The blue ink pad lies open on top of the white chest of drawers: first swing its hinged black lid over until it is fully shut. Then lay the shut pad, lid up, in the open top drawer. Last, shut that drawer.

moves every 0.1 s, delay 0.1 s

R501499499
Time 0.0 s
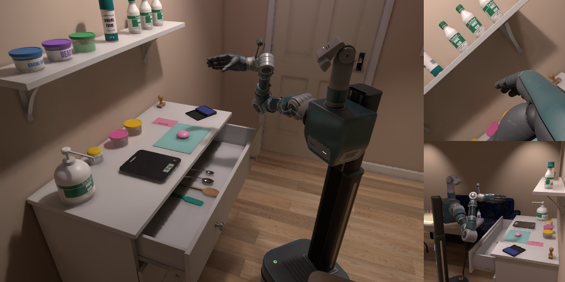C531 R503604585415515449448489584096t515488623i521606624m504606625r487607622l472604602e568669630

R501498499
R501494499e501498499
R501489499e501493499
R502484498e502488499
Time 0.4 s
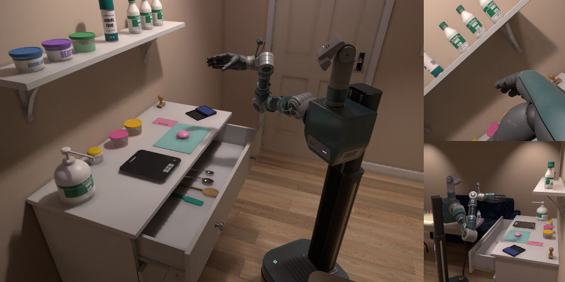C531 R503602585415515449448490585096t515488623i521606624m504606625r487607622l472604602e568668630

R502480498e501484499
R501476499e500480500
R501474499e499477501
R501476499e499479500
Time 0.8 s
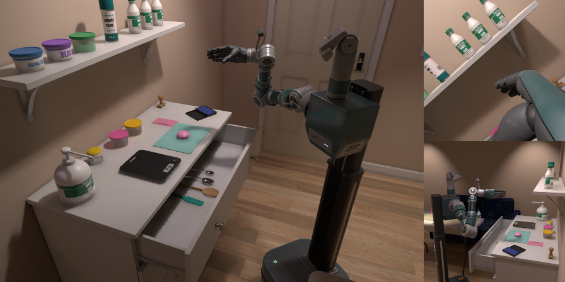C531 R503593585415515449448489584096t515488623i521606624m504606625r487607622l472604602e567660631

R501478499e500483499
R501479499e501484499
R501479499e501483499
R502480499e502484499
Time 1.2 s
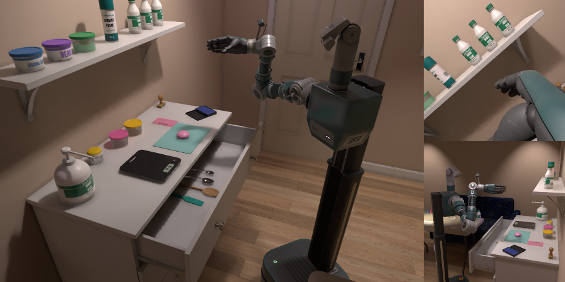C531 R503583585415515449448489584096t515488623i521606624m504606625r487607622l472604602e567650631

R501479499e502483499
R501478498e501482499
R501478498e501482499
R502478499e501482499
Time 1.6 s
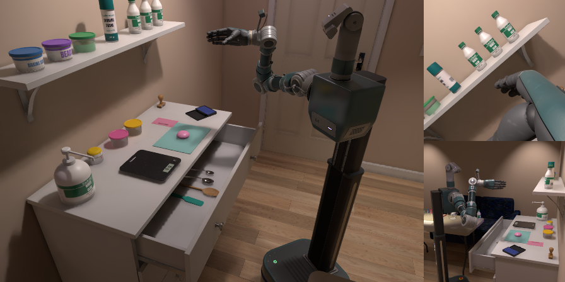C531 R503574585415515449448489584096t515488623i521606624m504606625r487607622l472604602e567641631

R502479499e501484499
R501479499e501483499
R501479499e501483499
R501479499e501484499
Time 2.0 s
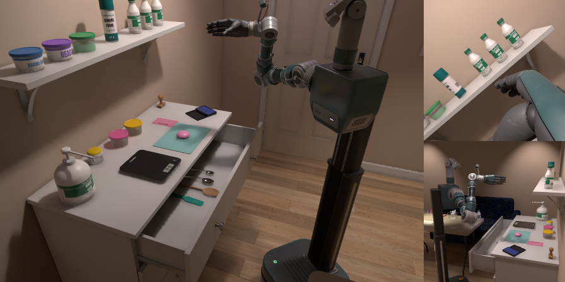C531 R503565585415515449448489584096t515488623i521606624m504606625r487607622l472604602e567631631

R501479499e501483499
R501479498e501483499
R502478498e501482499
R502477499e501482499
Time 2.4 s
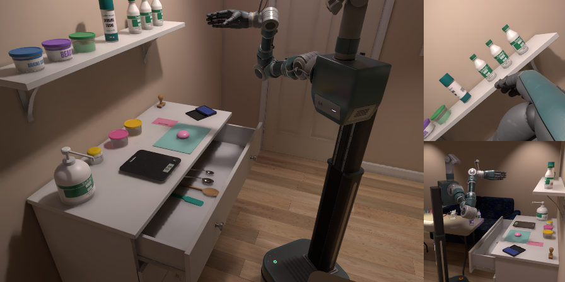C531 R503556585415515449448489584096t515488623i521606624m504606625r487607622l472604602e567622631

R501480499e502484499
R501484499e503489498
R501489499e504494498
R502494498
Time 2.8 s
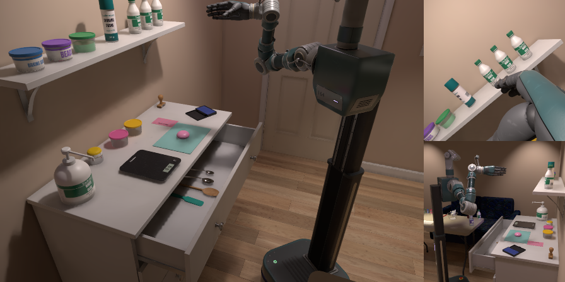C531 R503548585415515449448489585096t515488623i521606624m504606625r487607622l472604602e567614631

hold
R501499499
hold
hold
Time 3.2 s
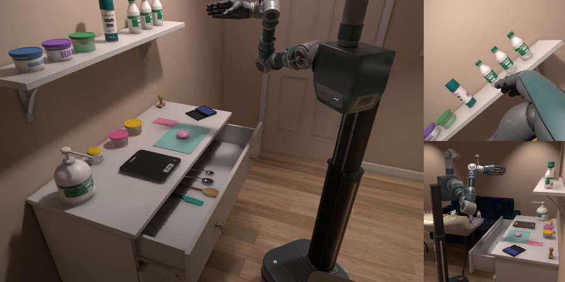C531 R503548585415515449448489584096t515488623i521606624m504606625r487607622l472604602e568613630

hold
Rm500497500
Ri498500500m500480498r500487501l500497502
Ri496500500m501453483r500460494l502476507
Ri495500500m502445459r502439468l506444494
Rm502462454r503450451l507440465
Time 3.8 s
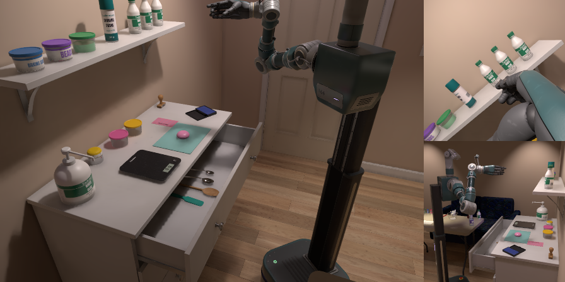C531 R503548585415515449448489584084t515488623i518605624m505569616r487577620l473588608e568613630

Ri498500500m501485468r502476457l504463454
Rr501495479l501491465
Rm500499496l500501489
Rt500501500i500499500r500501494l501501495
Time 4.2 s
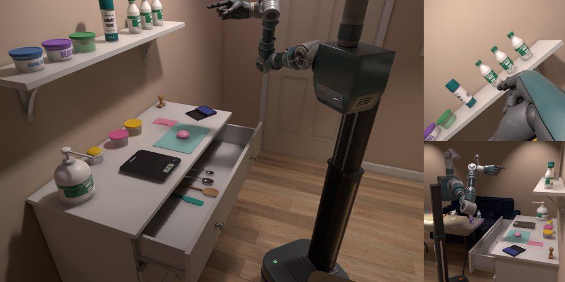C531 R503548585415515449448489585071t515488623i515605624m506543575r490539571l478538563e568613630

R499505505498503499500t500506501i500493501r500501495
R495514514494507498500t500511501i500489501
R491522523491511496500t500514500i500486498
R489527527489513495500t500513495i500486491
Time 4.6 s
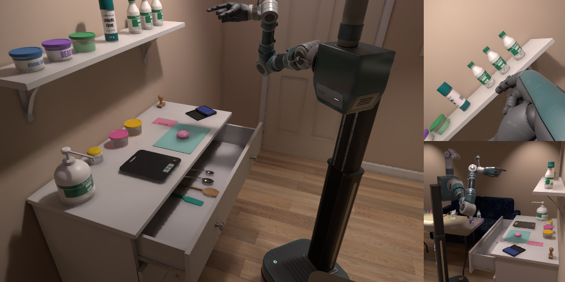C531 R501552589412514454453496588058t515496624i516596625m506543574r490540566l479539560e569616630

R488528529489514495500t500512489i500486484
R488528529489515495500t500512484i500489486
R488528529489515495500t501510487i501490492e511512497
R487528529488514495500t501512492i501490497e510510497
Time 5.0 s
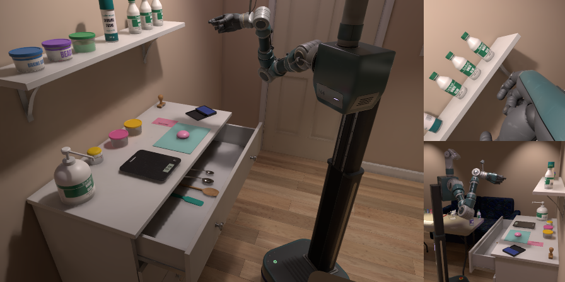C531 R495564603405514471473514595031t516513611i516577609m506543574r490540566l479539560e572623627

R488529529489514494500t501510497i501490499e508509497
R488532528489514494500t501511499i501495500e506507497
R489536525490514493500t500505500i500499500e506507498
R489540523490514491500t500501499i501494498m500500499r500500498l500500499e505506498
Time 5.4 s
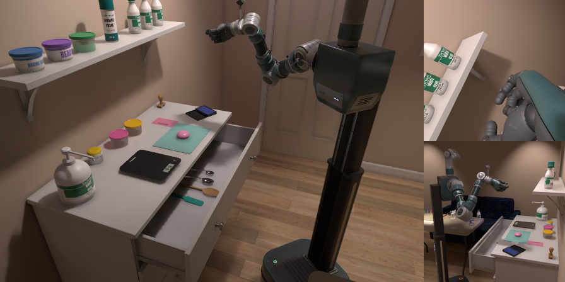C531 R489578617403520489495531595014t517526606i517567608m506543574r490540566l479539560e576627626

R490544520491514490500t499495500i500498500m500501500r500500499l499500500e504505498
R491548517493513489500t501500500r500500501l500500501e504505498
R491549515493512488500t500502500i500498500m500500501r500500501l501500500e503505498
R491549515493511488500t501511497i502490496m500500498r500501498l501500498e501503498
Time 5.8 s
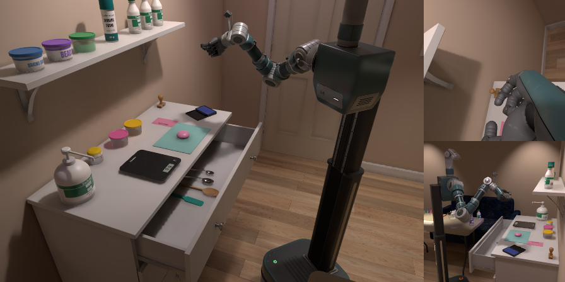C531 R485599626406534505519541589014t517525606i517565608m506544574r490540566l478539560e578629626

R492550515493511488500t500502500i500500501m500500501r500501500l500500499e499503498
R492551515493511488500t500500501i499503501m500500501r500500501l500500501e497502498
R492548514493511489500l500500501e494501497
R492544513494510490500e491500497
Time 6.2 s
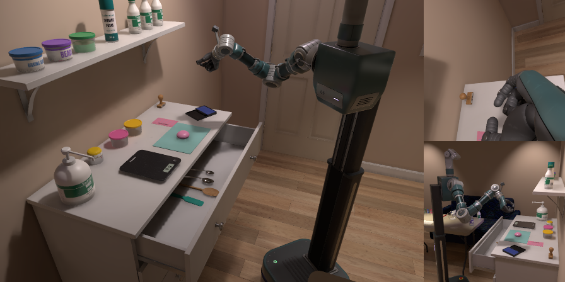C531 R481622634415551515541545579009t517530606i518564608m506543574r490540566l479539559e577630625

R495530509496507493500
R499512503498503497500
hold
hold
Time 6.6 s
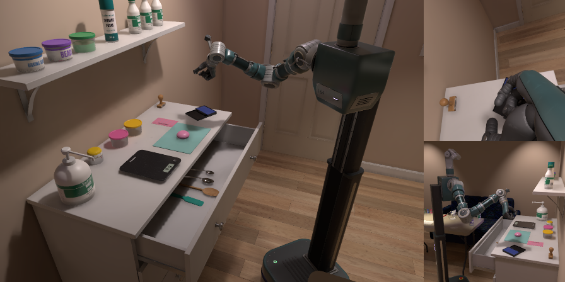C531 R479633637422559519552545573010t517529606i518565608m506543574r490540566l479539560e575631624

hold
hold
hold
R502498499
hold
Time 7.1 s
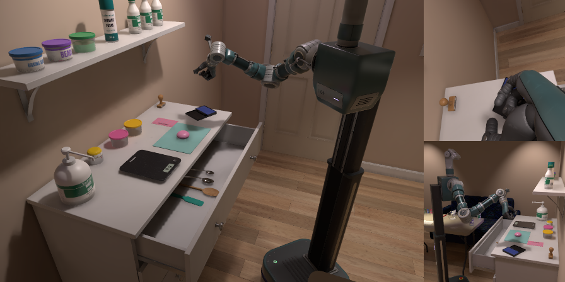C531 R479633637422559519552545573010t517529606i518565608m506543574r490540566l479539560e575631624

hold
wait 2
R502501503500502500500
R502506510501504499500e497507494
R503513518501507497500e494516486
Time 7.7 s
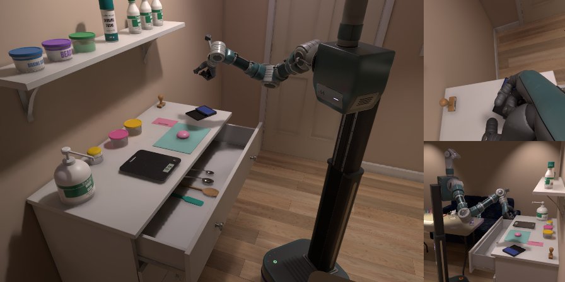C531 R480633637422559520552545573010t517529606i518565608m506543574r490540566l479539560e575631624

R504521523501509495500e491522479
R505529524501511493500e487525473
R505538519501512490500e482527467
R504545510501511486500e477526460
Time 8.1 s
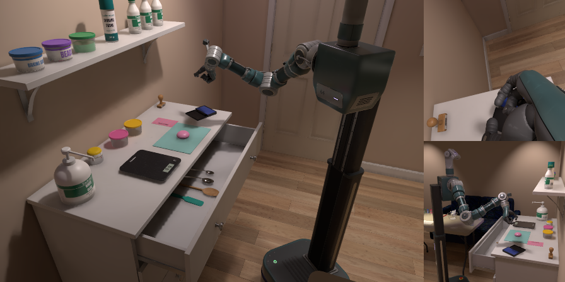C531 R481642647429564530564539566010t517529606i518565608m506543574r490540566l479539560e571639615

R502549497500508483500e473523454
R499548483499505481500e470519450
R495544471499502480500e468513449
R491536463500499480500e469506451
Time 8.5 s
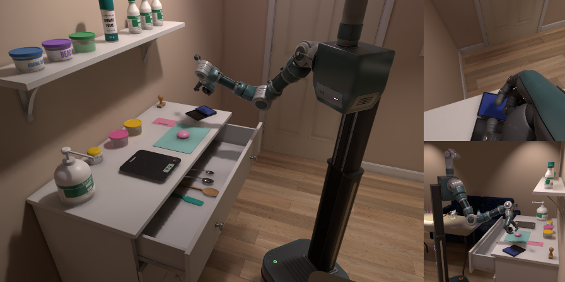C531 R482663647451579537579522557010t517529606i518565608m506543574r490540566l479539560e560650596

R489526460500497482500e471501456
R489517462499496485500e475498463
R491510468500496488500e481496472
R495504479500497492500e487495482
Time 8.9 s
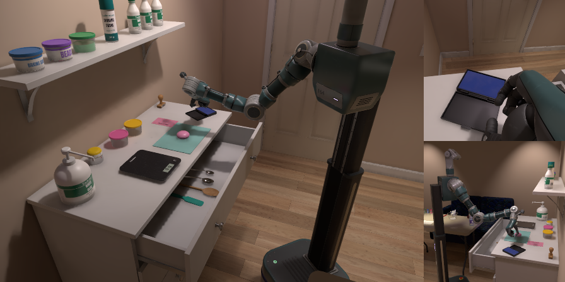C531 R478676631473590535580501560010t517529606i518565608m506543574r490540566l479539560e549651577

R498501490e493496491
hold
R502499499500500500500
hold
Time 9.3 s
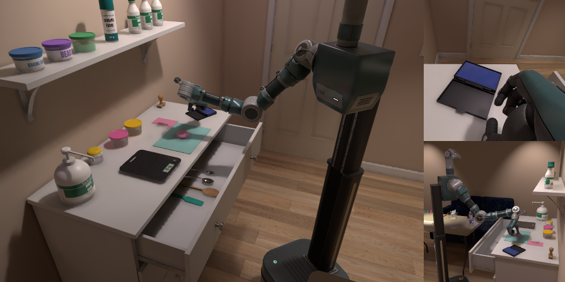C531 R476677625478591535578495563010t517529606i518565608m506543574r490540566l479539560e546650571

hold
hold
R497506508499499501500
R492512517499499502500
R489516524499500503500
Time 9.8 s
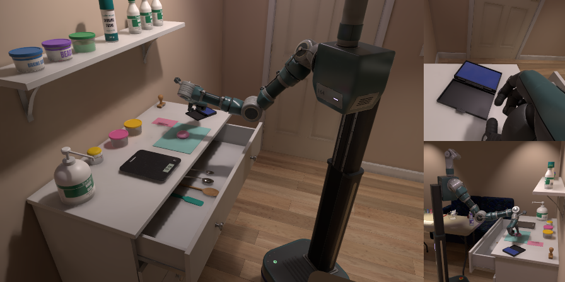C531 R475678626478591534577495563010t517529606i518565608m506543574r490540566l479539560e546650572

R488519526498499503500
R487520527498499503500
R487519526498499503500
R489515522498499503500
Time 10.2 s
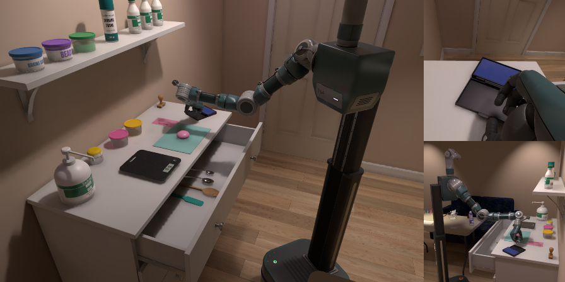C531 R469687637474591532577499564010t517529606i518565608m506543574r490540566l479539560e541644577

R493511517498499503500
R497505509
hold
hold
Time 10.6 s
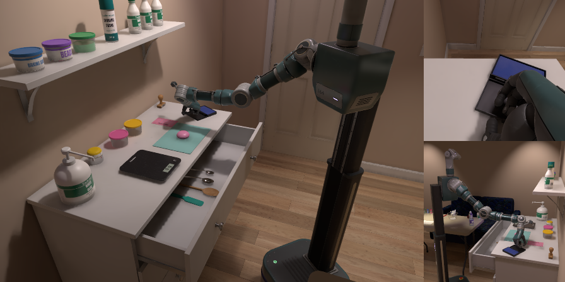C531 R465693645471591529576504565010t517529606i518565608m506543574r490540566l479539560e536638582

hold
hold
hold
R503499499
hold
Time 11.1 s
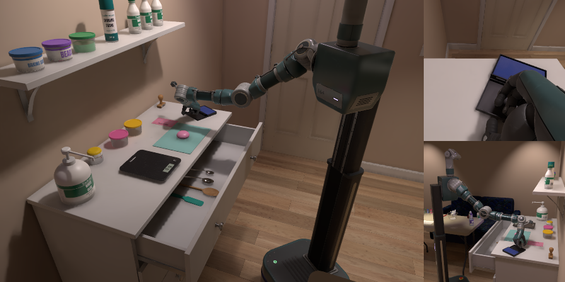C531 R465692645471591529576504565010t517529606i518565608m506543574r490540566l479539560e536638582

hold
R503498499
hold
hold
R502500499
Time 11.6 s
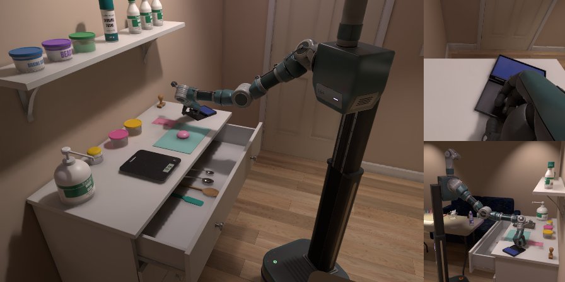C531 R465693645471591529576504565010t517529606i518565608m506543574r490540566l479539560e537638581

R502502499500501500500
R503503499
R503504499
R503505499
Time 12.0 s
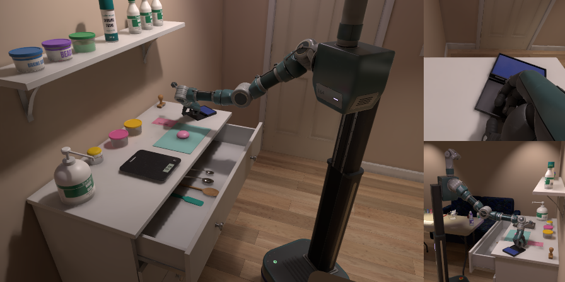C531 R465694645471591529577504564010t517529606i518565608m506543574r490540566l479539560e536638582

R502504499
R502504499
R502504499
R503504499
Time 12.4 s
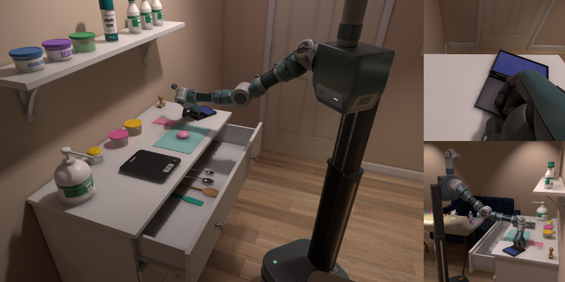C531 R465696645471591529577504564010t517529606i518565607m506543574r490540566l479539560e536637582

R502498499i500501501
hold
R502498499
hold
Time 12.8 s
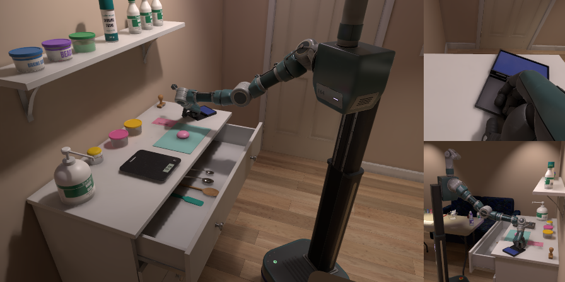C531 R465696645472591529577504564010t517529606i518565607m506543574r490540566l479539560e535637582

hold
hold
R503498499501500500500t500505500i500495500
R503497499502501499500
R503497499502501498500i500495500
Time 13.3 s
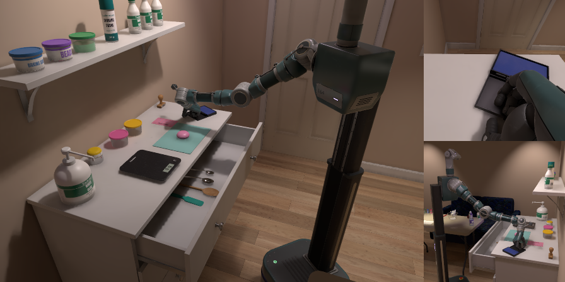C531 R465696645471591529577503564009t517530606i518564608m506543574r490540566l479539560e536637582

R502497499502500498500i500495500
R502498499t500501500i500495500
Rt500502500i500495500
Rt501503500i501495500
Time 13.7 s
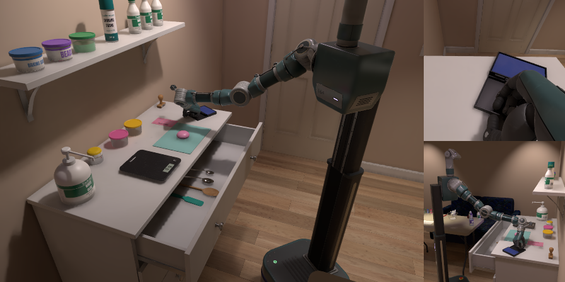C531 R466696645474591532577500564001t517534607i518558608m506543574r490540566l479539560e534636581

Ri501495500
Rt500503500
Rt500503500
Rt500504500
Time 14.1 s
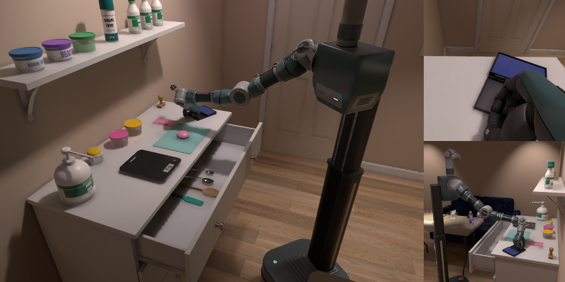C531 R466696645474591532577500564000t518538607i519552608m506543574r490540566l479539560e534636582

Rt500500499i500499499
Rt500501498i500497498m500500499r500500498l500500499
Rm500500497r500500497l500500498
Rr500500497l501500497
Rm500500497r500500497
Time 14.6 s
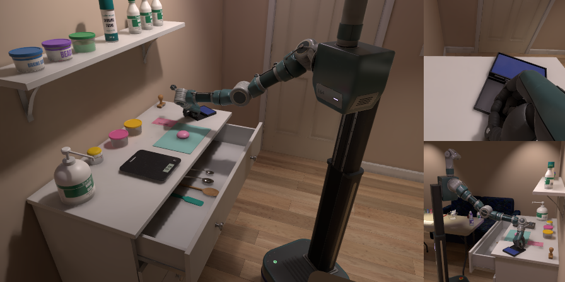C531 R466696645474591532577500564000t518538606i519551608m506543572r490540564l479539558e534636582

Rm500500497l500501498
R502495499499500502500r500501498
R502492499497500504500
R503490499495500506500
R504489500493500508500
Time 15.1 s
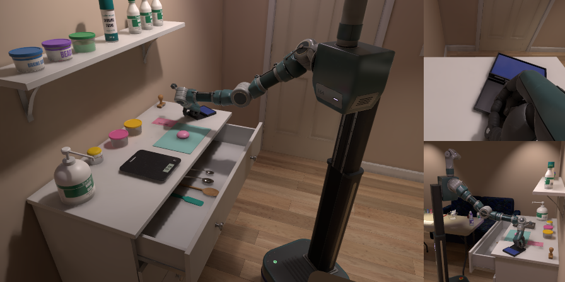C531 R465694645471591530577503564000t518538606i519551608m506543569r490541561l478540556e536637581

R505487501492500510500
R505485502490500512500
R506486503489500514500
R507487504488500515500
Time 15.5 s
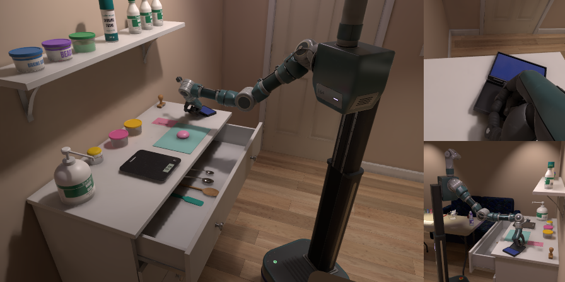C531 R466689645459589519575522562000t518538606i519551608m506543569r490541561l478540556e541643582

R507488504488500515500
R507489503488500515500
R507492503488500515500
R507493504488500516500
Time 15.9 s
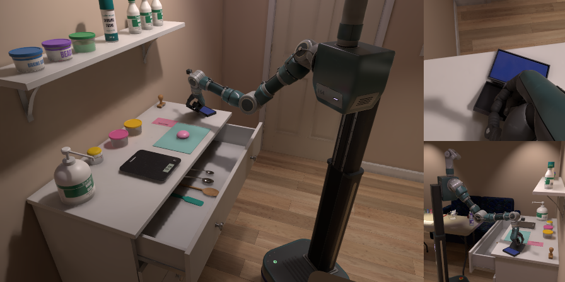C531 R468684646440580503568549555000t518538606i519551608m506543569r490541561l478540556e546647581

R507493504488500516500
R507494504488499515500
R508494504488499515500
R508494505488500515500
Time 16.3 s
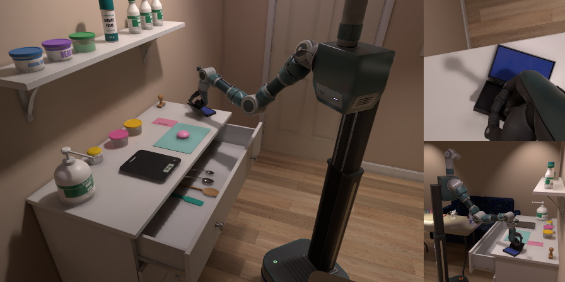C531 R469681648423563490553572544000t518538606i519551608m506543569r490541561l478540556e549650581

R509494505488500515500
R509494506488500515500
R510495506488500516500
R510496506487500516500
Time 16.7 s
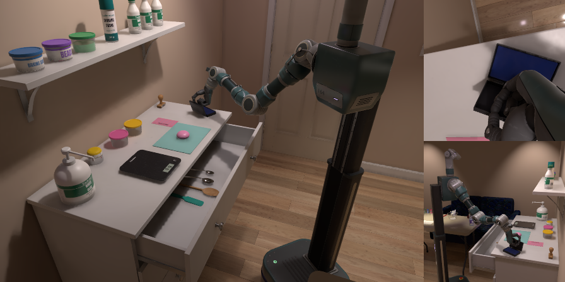C531 R472678650411541480535589529000t518538606i519551608m506543569r490541561l478540556e550650582

R511497507487500515500
R511497507488500515500
R511498507488500515500
R511499507488500515500
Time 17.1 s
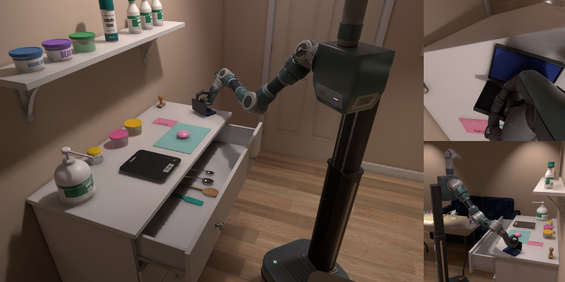C531 R476676653404515475513599510000t518538606i519551608m506543569r490541561l478540556e550649585

R511500507489500514500
R510500506490500513500
R507500503494499508500
hold
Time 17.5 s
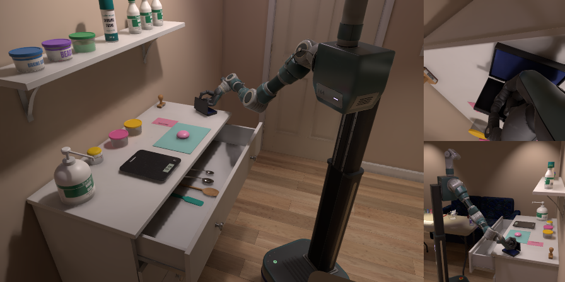C531 R479675656404490474492599493000t518538606i519551608m506543569r490541561l478540556e552648589

R501499498500500500500
hold
Rt500502500m500500499
R500498498t500501500i500499500m500500499
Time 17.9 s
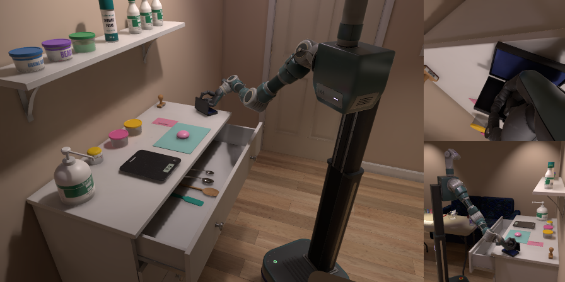C531 R480675656404488474490599491000t518538606i519551608m506543569r490541561l478540556e552648590

R499497497501500499500t500499500i500501500m500500501
R500497498505500494500t500498500m500500501
R503498500509501489500t500497500i500502500
R504498501511501486500t500497500i499503500
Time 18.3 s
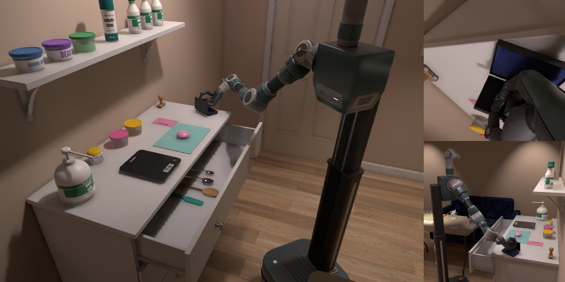C531 R479675656404492474493600494000t517537606i519552608m506543569r490541561l478540556e551648589

R503497500512500486500t500494502i499508500r500500501l500500501
R502495500512500485500t500490501i498515499m500500502r500500502l500500502
R501494499512500485500t499486500i498521498
R501494499512500485500t498485502i498518499m500499503r500500502l500500502
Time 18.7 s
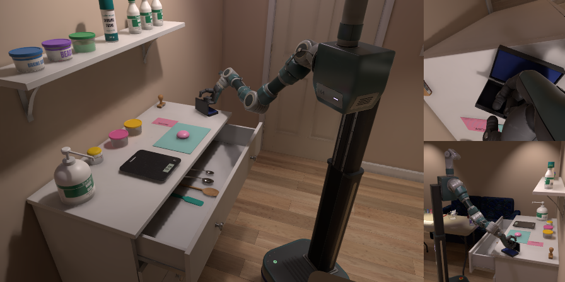C531 R480675657405517475515598512006t517530607i518561608m506543570r490541562l478540556e552650587

R501495499512500485500t497486505i498513503m500500503r500500502
R500495498512501485500t499492503i499506504
R499496497512501485500t499497500r500500502e503500504
R499497497512500485500r500499501l501499501
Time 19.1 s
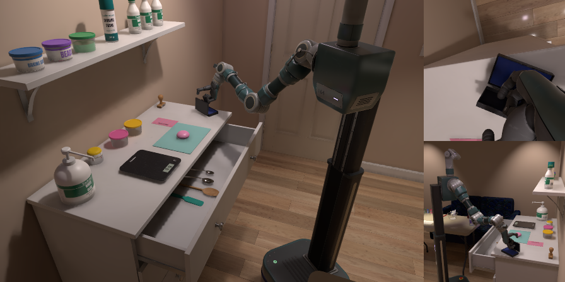C531 R480674657411542481536589529033t515513611i515580610m506543573r490541565l478540558e553650586

R499499498512500485500t500500499
R500501499513500485500
R500503499513500485500
R503505500512500485500
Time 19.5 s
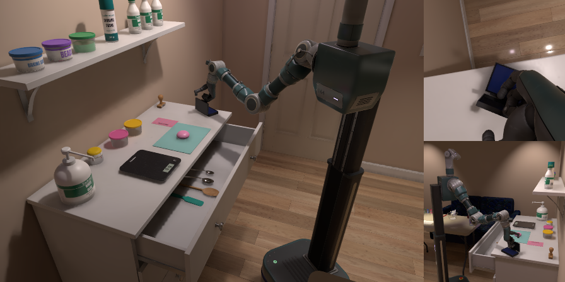C531 R479675656424564491555571544033t515513610i516581611m506543574r490540566l479539559e554650587

R506506501512501485500
R508506503512501485500
R510505504512500485500
R513503506512500484500
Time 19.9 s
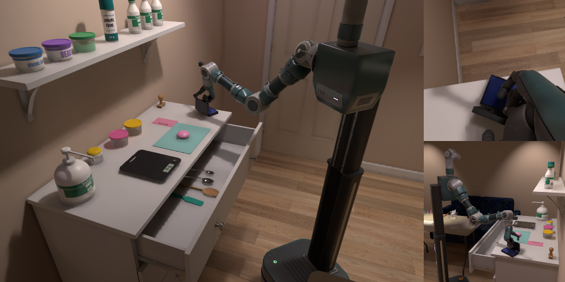C531 R481678658440580505569547555033t515513610i516581611m506543574r490540566l479539559e554650588

R516501508512500485500
R519501510512500485500
R520502511512501485500
R519505511511501486500
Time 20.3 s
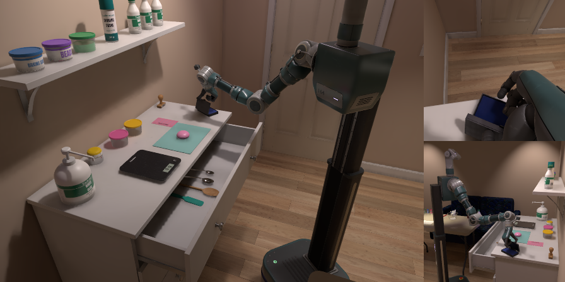C531 R488680662460589521576520562033t515513610i516581611m506543574r490540566l479539559e557650591

R519509510509500488500
R516511508507500491500
R513511506505500494500
R509509504503500496500
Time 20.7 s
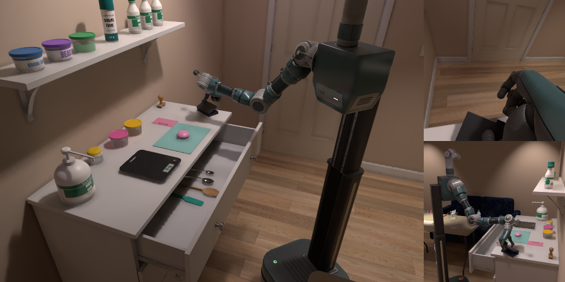C531 R496684667477591534578497562033t515513610i516581611m506543574r490540566l479539559e560651594

R506507502502500498500
hold
R502501499
R501499499500501500500
